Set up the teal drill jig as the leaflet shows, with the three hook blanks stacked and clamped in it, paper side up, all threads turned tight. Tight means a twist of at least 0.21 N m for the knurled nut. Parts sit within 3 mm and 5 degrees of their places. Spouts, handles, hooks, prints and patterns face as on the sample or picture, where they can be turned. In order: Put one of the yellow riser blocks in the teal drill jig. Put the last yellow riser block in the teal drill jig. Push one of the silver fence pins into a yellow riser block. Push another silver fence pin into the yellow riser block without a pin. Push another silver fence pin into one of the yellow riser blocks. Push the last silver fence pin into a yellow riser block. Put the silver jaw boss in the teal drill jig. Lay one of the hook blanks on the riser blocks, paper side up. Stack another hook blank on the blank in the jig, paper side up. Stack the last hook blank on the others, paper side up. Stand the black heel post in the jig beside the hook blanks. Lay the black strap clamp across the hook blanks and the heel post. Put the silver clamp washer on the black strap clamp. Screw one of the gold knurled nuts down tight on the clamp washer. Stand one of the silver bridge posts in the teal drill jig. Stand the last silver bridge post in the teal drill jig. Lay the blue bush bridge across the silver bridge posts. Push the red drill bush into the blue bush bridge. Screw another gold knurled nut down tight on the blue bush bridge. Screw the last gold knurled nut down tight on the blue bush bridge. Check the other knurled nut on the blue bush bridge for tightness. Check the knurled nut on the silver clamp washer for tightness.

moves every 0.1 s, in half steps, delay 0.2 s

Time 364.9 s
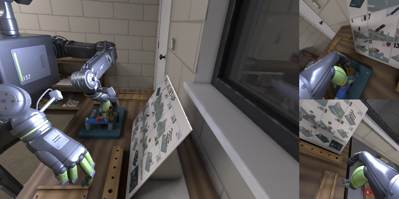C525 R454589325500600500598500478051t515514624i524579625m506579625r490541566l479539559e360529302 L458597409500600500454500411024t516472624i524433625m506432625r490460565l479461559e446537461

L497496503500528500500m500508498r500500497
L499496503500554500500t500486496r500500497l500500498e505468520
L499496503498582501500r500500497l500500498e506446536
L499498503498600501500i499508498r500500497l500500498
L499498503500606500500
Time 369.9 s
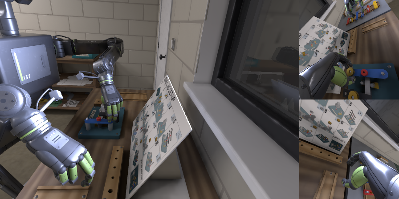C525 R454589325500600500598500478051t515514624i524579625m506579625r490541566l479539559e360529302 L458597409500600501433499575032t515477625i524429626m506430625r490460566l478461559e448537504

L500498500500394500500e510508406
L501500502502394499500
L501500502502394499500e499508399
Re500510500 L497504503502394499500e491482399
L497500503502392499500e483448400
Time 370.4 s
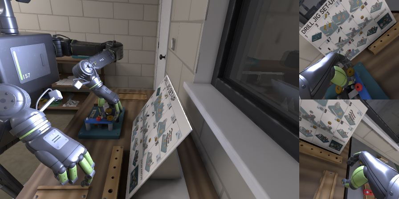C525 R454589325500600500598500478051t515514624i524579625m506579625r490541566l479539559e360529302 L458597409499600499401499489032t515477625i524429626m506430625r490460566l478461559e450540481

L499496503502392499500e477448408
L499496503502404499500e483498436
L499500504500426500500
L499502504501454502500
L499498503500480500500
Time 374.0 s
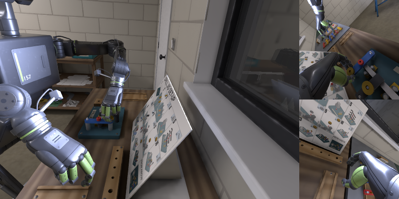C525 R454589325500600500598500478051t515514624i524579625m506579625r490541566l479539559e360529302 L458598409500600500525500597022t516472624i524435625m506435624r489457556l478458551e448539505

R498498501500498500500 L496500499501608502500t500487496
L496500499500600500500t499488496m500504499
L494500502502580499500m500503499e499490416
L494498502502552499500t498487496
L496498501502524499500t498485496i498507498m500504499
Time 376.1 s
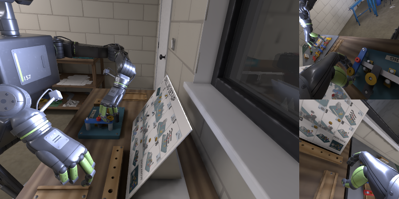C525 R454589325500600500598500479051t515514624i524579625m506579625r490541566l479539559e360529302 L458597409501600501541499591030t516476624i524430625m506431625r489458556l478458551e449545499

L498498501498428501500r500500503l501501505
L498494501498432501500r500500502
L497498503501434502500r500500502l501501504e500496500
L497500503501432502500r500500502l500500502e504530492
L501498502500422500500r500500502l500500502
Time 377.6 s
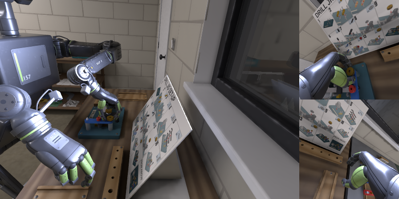C525 R454589325500600500598500479051t515514624i524579625m506579625r490541566l479539559e360529302 L458598409500600500410499457031t515476624i524430625m507430625r490460566l478461560e449538475

L499500504500430500500
L499500504500458500500
hold
L497498503500498500500
hold
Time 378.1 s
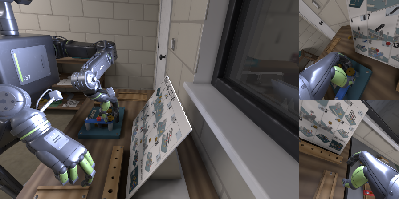C525 R455589325500600500598500479051t515514624i524579625m506579625r490541566l479539559e360529302 L458598409500600500454500411031t515476624i524430625m507430625r490460566l478461560e446537461

Lt500498500i500503500m500502500
Lt500495500i500505500m500504500
Li500505500m500504500
Lt500498500i500501500m500502500
Lt500494498i499503499m500502499r500500499l501500499
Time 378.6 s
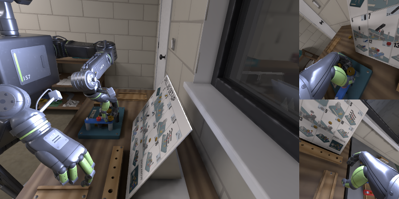C525 R454589325500600500598500479051t515514624i524579625m506579625r490541566l479539559e360529302 L458598409500600500454500411026t515474624i524433626m507432625r490460566l478461560e446537461

Lt501487496i499506498m500505498r500500497l501500497
Lt501483495i499508497m499507497
L499498503500516500500t501485496i499508498r500500497l501500497
L499498503500538500500t501485496i499509498m500507498r500500497
L499498503498566501500m500507498l500500498e506460530
L499498503498590501500r500499497l500500498
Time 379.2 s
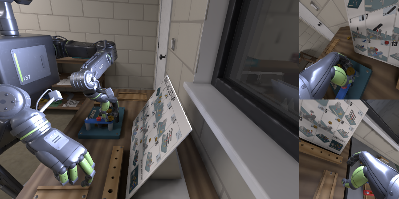C525 R454589325500600500598500479051t515514624i524579625m506579625r490541566l479539559e360529302 L458598409500600500443500418023t516472624i524434625m506434624r490460562l479461556e446536462

L497498503500604500500i498507498l500500498
L497498503500606500500t500489498i499505499m500504499r500499497l500499498
L498498501500606500500t500487496i499506498m500505498l500499498
L498498501500606500500i499507498m500506498r500499498
L496498501498606501500t500485496l500499499e499490596
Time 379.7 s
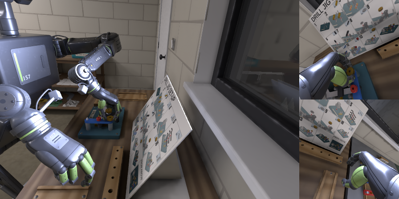C525 R454589325500600500598500479051t515514624i524579625m506579625r490541566l479539559e360529302 L458598409500600500401500486023t516472624i524434625m506434625r490459558l478460553e449528475

L497498503498606501500t500486496r500499499l500499499
L496498501500600500500t500489498i499505499m501505499r500499499l500499499
L496498501500590500500t500488497i499506498m501506498r500499499e491492554
L496500501499582503500t500486496i498507498r500499499
L498500501498574501500
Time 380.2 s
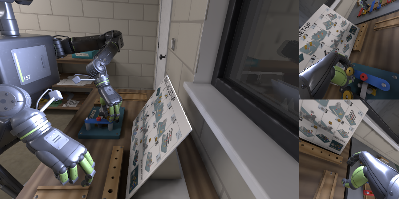C525 R454589325500600500598500479051t515514624i524579625m506579625r490541566l479539559e360529302 L458598409500600501432499573023t515472624i524435625m506433625r490458556l478458551e448527499

L499498503498566501500t501485496m500507498
L501498502497562499500i499507498
L500498500499564498500t501487497i499506499m500506498e508566510
L500498500500568500500t500488497i500505499m500504498e510592503
L498500501498572501500t500485496m500504498e507592489
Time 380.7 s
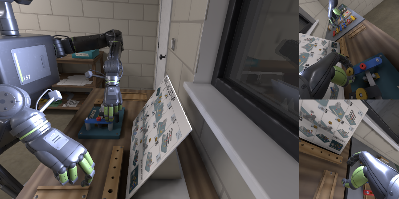C525 R454589325500600500598500479051t515514624i524579625m506579625r490541566l479539559e360529302 L458598409500600501489499599023t516473624i523435625m506434625r490457556l478458551e447526505

L498500501500582500500t500484495i499506498m500505498e507586464
L498500501502596499500t500483495
L498500501500604500500i498507498m500506498
L498500501500608500500
L496500501500596500500e504498399
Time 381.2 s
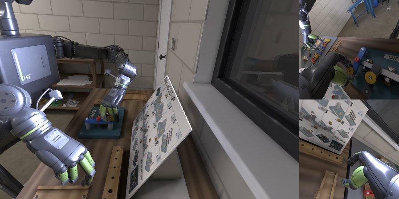C525 R454589325500600500598500479051t515514624i524579625m506579625r490541566l479539559e360529302 L458598409500600501560499580023t516472624i524435625m506434624r490457556l478458551e449547499

L496500501503574501500
L496498501502546499500e497486448
L496498501502520499500t498484495i499508498
hold
hold
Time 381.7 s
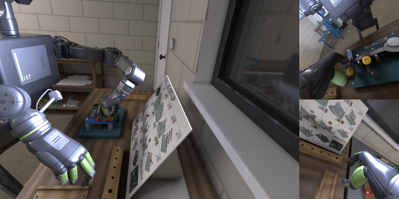C525 R454589325500600500598500479051t515514624i524579625m506579625r490541566l479539559e360529302 L458598409500600499597500526022t517472624i524434625m506435624r490457556l478458551e450547479

Lt498485496m500505499
Lt499493498i499504499m500502499
Lt500501500i500499500m500500499
L496498501500498500500t500502500i500497500m500498500
L497498503500492500500t500502500i500497500m500497500
L497498503502474499500t500501500
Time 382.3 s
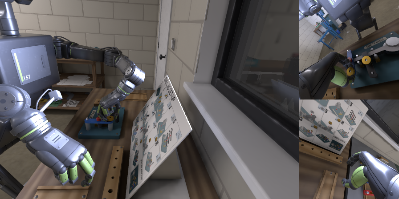C525 R454589325500600500598500479051t515514624i524579625m506579625r490541566l479539559e360529302 L458598409500600500597500526024t517473624i524434625m506434624r490457556l478458551e450547478

L497498503502454499500
L498496505499428498500
L498496505499406498500e499492589
L499494504498398501500
L499494503498400501500i500499500r500501502l500501501e492468575
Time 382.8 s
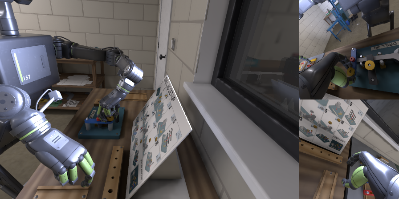C525 R454589325500600500598500479051t515514624i524579625m506579625r490541566l479539559e360529302 L458598409500600501582499557030t516476624i524431625m506432624r490457556l478458551e450548488

L496496501498408501500t499500500e492450558
L496496499499420498500m500499501r500502506l501502505
L498496501500426500500r500501504l501501504
L498496501498430501500
L497496503498432501500m500499500r500500502l500500502e498484505
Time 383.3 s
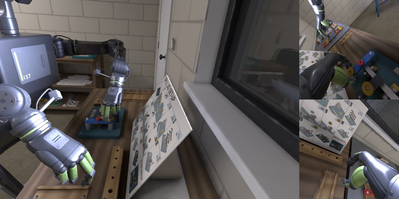C525 R454589325500600500598500479051t515514624i524579625m506579625r490541566l479539559e360528302 L458597409501600501510499599030t516476624i524430625m506431625r490459559l478460553e448537506

L497498503500432500500e502524499
L501498502500426500500r500500502l500500502
L500496500500416500500r500500502
L500496500500408500500r500500502l500500502
L500498500499402498500r500500502
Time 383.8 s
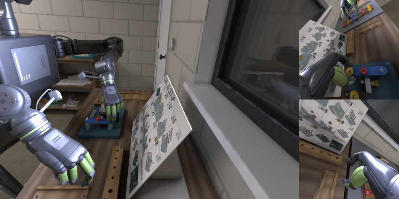C525 R454589325500600500598500479051t515514624i524579625m506579625r490541566l479539559e360529302 L458597409499600501441499581031t516476624i524430625m506430625r490459563l478460557e448537504

L500498500499396498500l501500501e510508410
L500500500500392500500r500500501
L499500503502392499500e501516396
Re504492501 L497500503503392501500e492486397
L499502503503392501500e484454396
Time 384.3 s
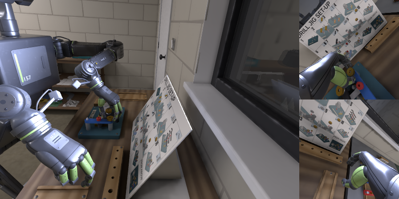C525 R454589325500600500598500479051t515514624i524579625m506579625r490541566l479539559e360530302 L458597409500600499401500510031t516476624i524430625m506430625r490459565l479460559e450539487

L501502502502394499500e477446407
L499498503500404500500e482492434
L497498503500424500500
L498498505500450500500
L499500504500478500500
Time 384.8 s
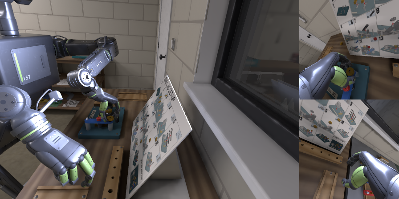C525 R454589325500600500598500479051t515514624i524579625m506579625r490541566l479539559e360530302 L458598408500600500435500424031t516476624i524430625m506430625r490459566l479460559e447533464

hold
L498498501500500500500
hold
hold
hold
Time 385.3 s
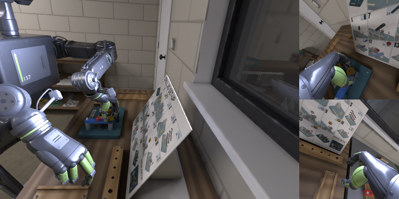C525 R454589325500600500598500479051t515514624i524579625m506579625r490541566l479539559e360529302 L458598409500600500454500411031t516476624i524430625m506430625r490459566l479460559e446536460

Lt499495500i500505500m500505500
hold
Lt500495500i500505500m500505500
Lt500497499i500501499m500501499
Lt501491497i499504498m500504498r500500498l500500498
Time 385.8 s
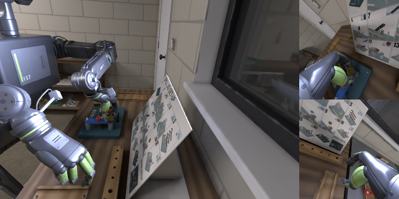C525 R454589325500600500598500479051t515514624i524579625m506579625r490541566l479539559e360529302 L458598409500600500454500411025t515473625i524434626m507433626r490459566l479460559e446536460

Lt501484495i499507498m499507497r500500497
L499498503500502500500l500500497
L499498503500520500500t501485496i499508498m500508497r500500497
L499498503500544500500m500508497l501499498
L499496503498570501500r500500497l501499498e507460532
L499498503498592501500l500499498
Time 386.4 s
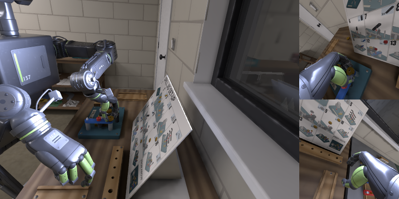C525 R454589325500600500598500479051t515514624i524579625m506579625r490541566l479539559e360529302 L458598409500600500440500420022t515471624i524434625m506433625r491459561l479460556e446535462

L499498503500604500500r499500497l500500498
L499498503500608500500
L499498503498606501500r500499498l500500498
L497498503498606501500e504490592
L496498501500606500500
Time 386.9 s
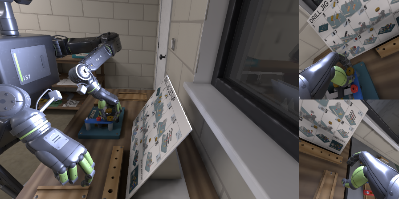C525 R454589325500600500598500479051t515514624i524579625m506579625r490541566l479539559e360529302 L458598409499600500400499491022t515471624i524435625m506433625r490460558l479459553e449528476

L496498501500606500500r499499499l500499499e493494585
L496498501498598501500
L496498501498590501500
L496498501498582501500r500499499
L498498501498570501500
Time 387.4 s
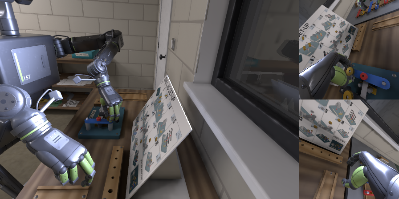C525 R454589325500600500598500479051t515514624i524579625m506579625r490541566l479539559e360529302 L458598409500600501440499580022t515471624i524435625m506433625r490458556l478458551e448526502

L498498501498562501500
L498498501497560499500
L498498501499562498500e507562508
L497498499500568500500e510596499
L498498501500572500500e507604485
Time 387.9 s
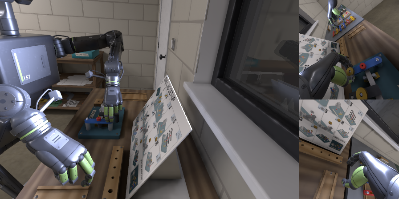C525 R454589325500600500598500479051t515514624i524579625m506579625r490541566l479539559e360529302 L458598409500600501496499600022t515472624i524435625m506434624r490457556l478458551e448531505

L498500501500582500500
L498500501500594500500t500483495m500506498
L498500501500602500500
L498500501500606500500
L496500501501594502500
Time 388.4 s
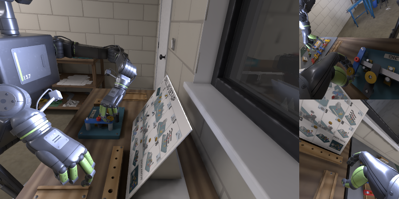C525 R454589325500600500598500479051t515514624i524579625m506579625r490541566l479539559e360529302 L458598409501600500561500579022t516472624i524435625m506434624r490457556l478458551e449547498

L496500501503574501500e499490416
L496498501502548499500
hold
hold
Lt499484495m500505498
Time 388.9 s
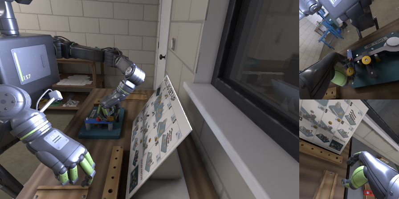C525 R454589325500600500598500479051t515514624i524579625m506579625r490541566l479539559e360529302 L458598409500600499597500526022t516472624i524435625m506435624r490457556l478458551e450547478

Lt499492498i499503499m500502499
L496498501502498499500t500501500i500499500m500499500
Lt500502500i500498500m500498500
L496498501502494499500t500503500i500497500m500497500
L497498503502476499500m500498500e501498523
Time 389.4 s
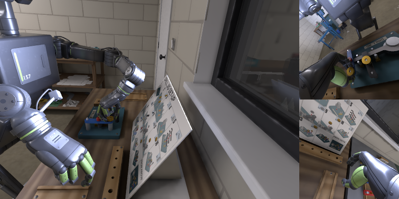C525 R454589325500600500598500479051t515514624i524579625m506579625r490541566l479539559e360529302 L458598409500600500596500526025t516473624i524434625m506433625r490457556l478458551e450547478

L498498505500454500500i500499500
L498498505500426500500e502498573
L498496505500406500500
L499494504499398498500t500499500
L498496501497398499500t500499500r500501502l500501501e492468575
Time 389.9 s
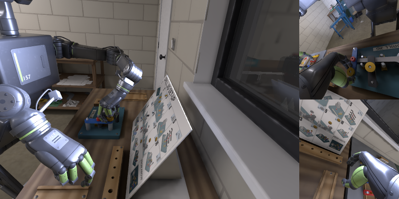C525 R454589325500600500598500479051t515514624i524579625m506579625r490541566l479539559e360529302 L458598409500600501570499571030t516476624i524431625m506431625r490457556l478458551e450547493

Re503496501 L496496499498410501500t499500500i500499500r500503503l501503503e491448556
L496494501498422501500m500499500r500502506l501502505
L499496503498428501500l500500504
L498496501498430501500t500501500r500501503l500501503
L497498503500434500500r500500502l500500502e498478501
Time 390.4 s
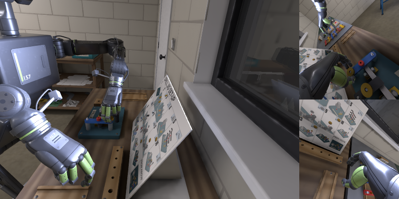C525 R454589325500600500598500479051t515514624i524579625m506579625r490541566l479539559e360529302 L458598409500600501504499600030t515476624i524431625m506431625r490460561l479461555e448537505

L496498501500434500500r500500502
L499498503500428500500r500500502l501500502
L500496500500420500500r500500502
L500496500500412500500
L500498500500404500500l500500501
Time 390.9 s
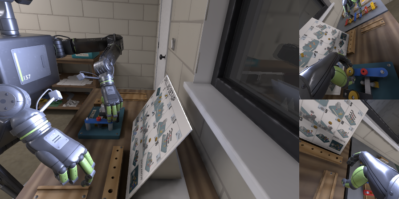C525 R454589325500600500598500479051t515514624i524579625m506579625r490541566l479539559e360528302 L458598409500600501437499577031t515476624i524430625m506430625r490460565l479461559e448533503

L500498500500396500500r500500501e510506410
L500498500500392500500
L501500502502392499500e499510399
L499502503502392499500
L497500503502394499500e485490401
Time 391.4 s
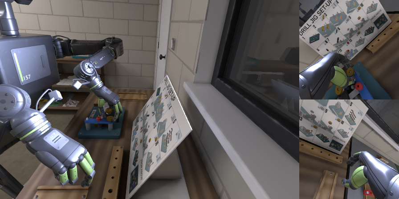C525 R454589325500600500598500479051t515514624i524579625m506579625r490541566l479539559e360529302 L458598409499600499400499494031t515476624i524430625m506430625r490460566l478461560e450535482

L498500505503394501500e479466408
L499498503502398499500
L499500503500418500500e490540457
L499500503500444500500
L499500504500472500500
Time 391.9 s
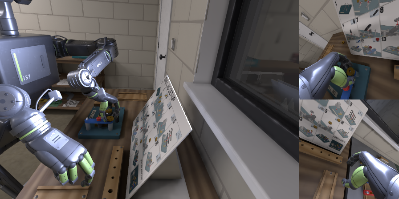C525 R454589325500600500598500479051t515514624i524579625m506579625r490541566l479539559e360528302 L458598408500600500439500421031t515476624i524430625m506430625r490460566l478461560e447533464

hold
hold
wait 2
Lt500498500i500501500m500501500
Lt500495500i500509500m500509500
hold
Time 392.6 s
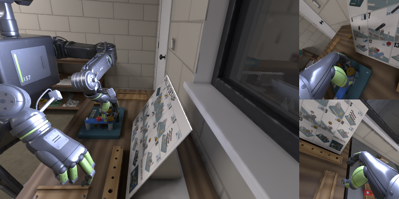C525 R454589325500600500598500479051t515514624i524579625m506579625r490541566l479539559e360529302 L458598409500600500454500411031t515476624i524430625m506430625r490460566l478461560e446539461

Lt500496500i499501500m500499500
Lt501491498i499503499m500503498r500500499
Lt502476493i498510497m500510496r500500497l501499498
Lt504466486i497518494m500518493
L497498503500516500500t504465485i497519493m499518492r500500497l501500497
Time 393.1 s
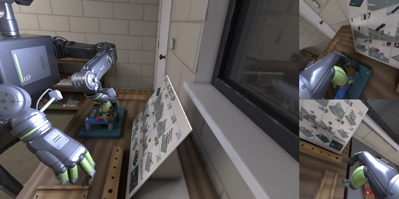C525 R454589325500600500598500479051t515514624i524579625m506579625r490541566l479539559e360529302 L458598409500600500454500411023t515472624i524434625m506433625r490460565l479461559e446539461

L499498503500538500500i497520493m499519492r500500497l500500498e503476516
L499498503498566501500r500500497l500500498e506450530
L499498503498590501500t503467486i497519494r500500497l500500498
L499498503500604500500t502468486i497517494m500517493r500500497l501499498
L498498501500606500500t502470488i497516495m500516494l501499498
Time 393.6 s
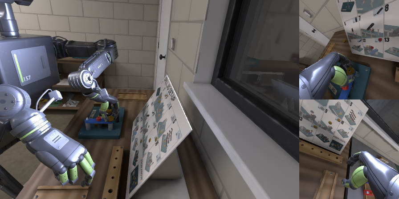C525 R454589325500600500598500479051t515514624i524579625m506579625r490541566l479539559e360529302 L458598409500600500432500427020t516471624i525436625m506435625r490460561l479460556e447533464

L498498501500606500500t502472489i497514495m500514494r500499498l500499498
L498498501498606501500t502474490i497513495m500514494l500500498
L498498501498606501500t502475491i497513496m500513495l500499498e499492597
L496498501500606500500t502476491i497512496r500499499
L496498501500600500500m500512495l500499499
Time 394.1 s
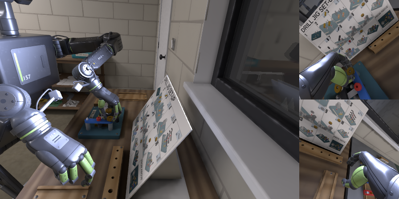C525 R454589325500600500598500479051t515514624i524579625m506579625r490541566l479539559e360528302 L458598409500600500401500516021t515471624i525436625m506435625r490460558l479459552e449528485

L496498501499590503500r499499499e491496554
L496498501498582501500t501474491i498514496m500513495r499499499
L496498501498574501500t501472490i498514495r500498499
L496498501498566501500
L498498501497562499500
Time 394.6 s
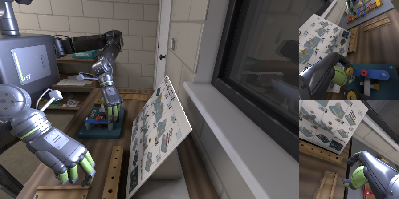C525 R455589325500600500598500479051t515514624i524579625m506579625r490541566l479539559e360528302 L458598409500600501450499586021t516472624i524436625m506435625r490458556l478458551e447526503

L498498501499564498500e506558506
L498498501500568500500e508586504
Re504502501 L496498501500572500500e508594487
L496500501500582500500e507586464
L496500501500596500500t498472490
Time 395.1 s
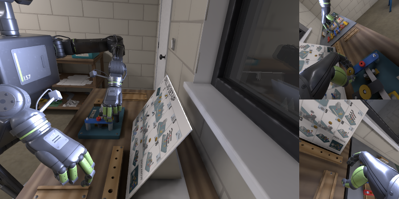C525 R454589325500600500598500479051t515514624i524579625m506579625r490541566l479539559e360529302 L458598409500600501508499600021t517472624i524436625m506436625r490457556l478458551e448536505

L496500501500606500500
L495500504502610499500
L493500504503596501500t493473489m500509496e502500400
L494500506503576501500e497486423
L499498503500548500500t488473490i499512496e497486446
